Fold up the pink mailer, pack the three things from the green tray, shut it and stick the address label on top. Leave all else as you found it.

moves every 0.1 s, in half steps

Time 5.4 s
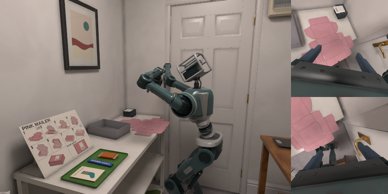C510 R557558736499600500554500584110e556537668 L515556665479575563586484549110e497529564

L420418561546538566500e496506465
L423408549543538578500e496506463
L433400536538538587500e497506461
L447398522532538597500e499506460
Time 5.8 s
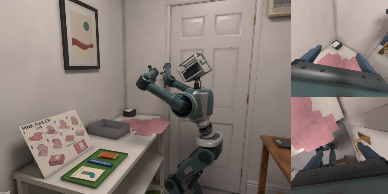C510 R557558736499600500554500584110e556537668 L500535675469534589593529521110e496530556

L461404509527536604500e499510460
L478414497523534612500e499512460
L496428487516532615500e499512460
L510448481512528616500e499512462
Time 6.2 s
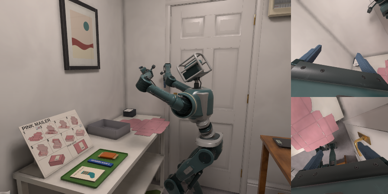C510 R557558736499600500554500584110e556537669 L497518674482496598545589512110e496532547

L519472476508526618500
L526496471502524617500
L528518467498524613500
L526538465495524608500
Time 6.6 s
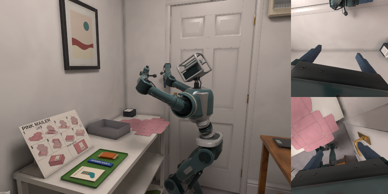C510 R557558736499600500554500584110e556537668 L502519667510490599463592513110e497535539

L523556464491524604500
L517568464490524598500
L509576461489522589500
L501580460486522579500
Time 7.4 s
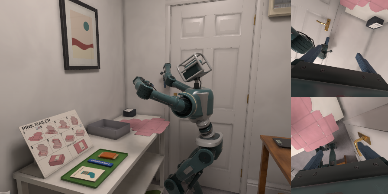C510 R557558736499600500554500584110e556537668 L503550650532533589405507531110e498541528

L487548472488514535500
L491534479489510525500
L494522485492506515500
L497510494
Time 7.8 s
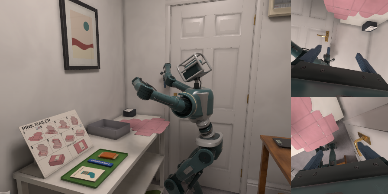C510 R557558736499600500554500584110e556537668 L501557646531544584408494538110e499542526

L498504498500502502500
L500500500
hold
hold
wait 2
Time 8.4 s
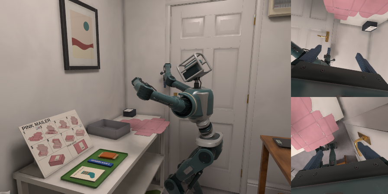C510 R557558736499600500554500584110e556537668 L501557646532544584408493538110e499542526

R500494502502498498500
R499478508509490495500
R498454516517480492500e504496500
R496430520526470485500e504494502
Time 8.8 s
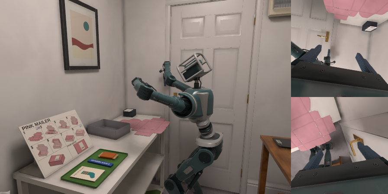C510 R557551739504599510544490589110e556536669 L501557646532544584408493538110e499542526

R493408521535462476500e504492500
R494390517540454469500e506490499
R491376509541450459500e508488499 Le502492500
R488366501543452449500e508486499
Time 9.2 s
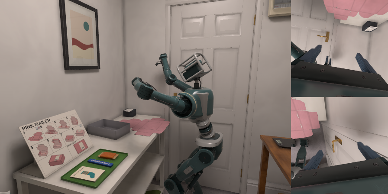C510 R555526742521588543504455589110e557534669 L501557646532544584408493538110e499542526

R485364490542456439500e508486499
R482370480539460432500e506486499
R479382471533468429500e506488497
R478396465527476431500e506488497
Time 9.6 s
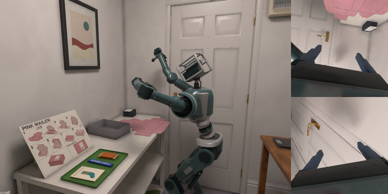C510 R551499736543556571454445570110e559530668 L501557646532544584408493538110e499541526

R478414465522484436500e504490499
R480434469515490445500e504494499
R483452476511494457500e502494498
R490468485508498471500e502496498
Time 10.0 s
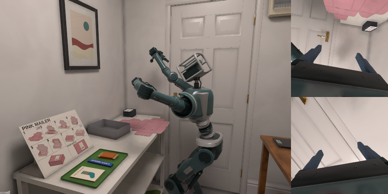C510 R547485730554529579431461561110e560528668 L501557646532544584408493538110e499541526

R495484491504500484500e500498500
hold
hold
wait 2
R502498500500502500500
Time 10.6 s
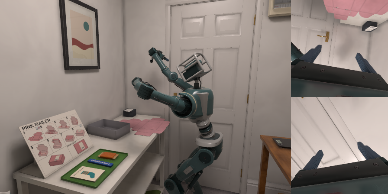C510 R547484729555526579430463561110e560528668 L501557646532544584408493538110e499541526

R512494501502504496500
R526486503505510493500
R540478501506518487500
R555468499506526483500
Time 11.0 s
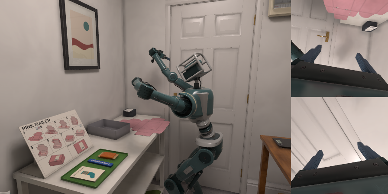C510 R552481730563520575433465565110e560529670 L501557646532544584408493538110e499541526

R565460494507532479500
R574454485509540475500
R578450471509548473500
R574448453508554471500e507514543
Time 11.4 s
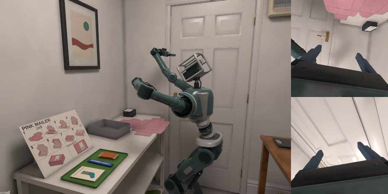C510 R568471726584503554449472581110e561530676 L501557646532544584408493538110e499541526

R567450434504562468500e506520549
R551454416504568468500e506522549
R531462397504576470500e508524549
R504474382503582474500e510526550
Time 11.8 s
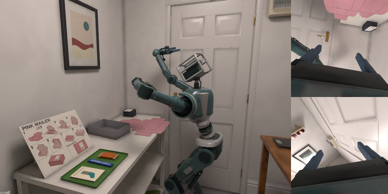C510 R579461708598480506490477597110e563535686 L501557646532544584408493538110e499541526

R473492376505586478500e513530554
R441514374508588485500e517528555
R412540380511588489500e517532555
R388566392517588496500e520536551
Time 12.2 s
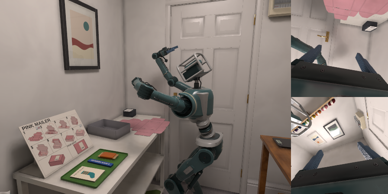C510 R568464680578470445548471583110e566542698 L501557646532544584408493538110e499541526

R368594409522584501500e522536549
R359620432530578506500e524532547
R358646458535572506500e528536550
R365664483539562509500e529536544
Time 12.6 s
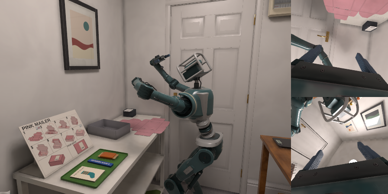C510 R538489665533488406585461535110e571550708 L501557646532544584408493538110e499541526

R378678507545552510500e530534538
R398684526547544508500e532532538
R418682540548534506500e530530532
R440676549546526504500e527528527
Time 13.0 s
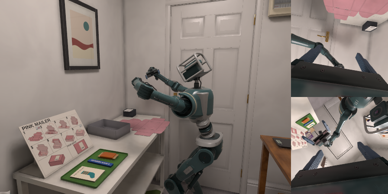C510 R515529670500522402592462492110e577557716 L501557646532544584408493538110e499541526

R459664551542518501500e527526526
R476646551538512501500e526522521
R488624549532506500500e520516517
R497602544527504497500e519516512
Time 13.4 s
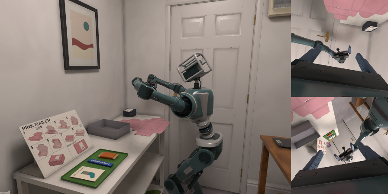C510 R508561681491548413590467472110e582562721 L501557646532544584408493538110e499541526

R502578534521502496500e513508510
R503552523514500498500
R503526512508500499500
R501510504
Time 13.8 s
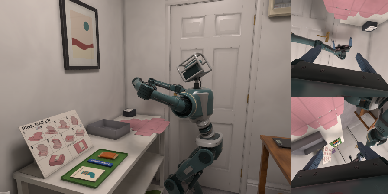C510 R509574687491558419590469468110e585564722 L501557646532544584408493538110e499541526

hold
hold
hold
hold
R485546526519486523460 L487554504488516529460
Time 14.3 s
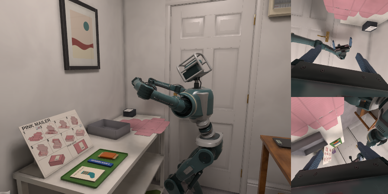C510 R508575687491560420591472468110e585564722 L501558646532545583409491540110e499541526

R471592555539472543460 L473608509477532556460
R471610569547462546460 L463630509472542563460e479492560
R479608572549456544460 L463626504470546563460
R486602577550448538460 L462624495468548561460
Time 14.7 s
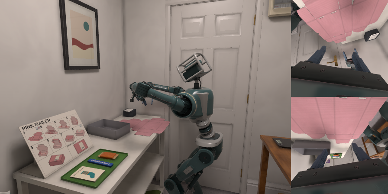C510 R503599703488581442599512495074e582568721 L493586647527575561439465571078e495540538

R492598584552442533460 L457624491467550558460
R499594589553436527460 L453622488467556556460e485502571
R507588592552430520460 L453616486463560554460e490498577
R513578592549428514460 L454612482462562550460e492506582
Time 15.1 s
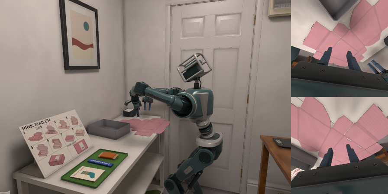C510 R503619722493596473584520550038e580571720 L483612645511595530491471595042e491541554

R515568591548428506460 L454606482460562545460
R515552576540438501466 L460586485465552538462e492526566
R513534556529452497500 L471560490473540527500e494528548
R510520535519468496500 L483536494482526516500
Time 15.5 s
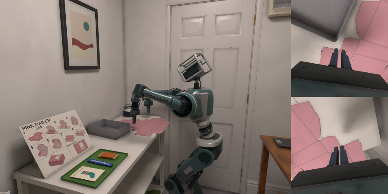C510 R507629737499600497556503583002e579572719 L475629642493600506531496595006e490546568

R506510519510482497500 L490520497491514509500
R503502508 L496508498
L500502498498500502500
hold
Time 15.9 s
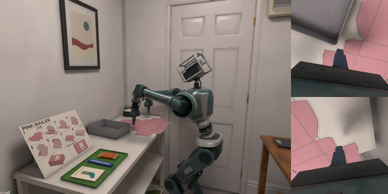C510 R507630739500600500551500586000e579573719 L474631641490599503534501594000e490547571

L500500502500500500500
hold
L500500500
R498504500 L500502500
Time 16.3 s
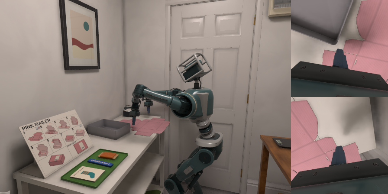C510 R507630739500600500551500586000e579573719 L474631641490599503534500594000e490547571

R498524500 L500522502
R498544500 L500544504e491532507
R498554500 L500552504e489542505
R496550500 L500548502e491538505
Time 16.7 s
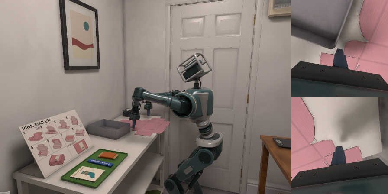C510 R506639739500600500551500586000e578576718 L474640642490599503534500594000e488553572

R498540500 L500540502e495526507
R500532500 L500532502
R500526500 L500526500
R500522500 L500520500
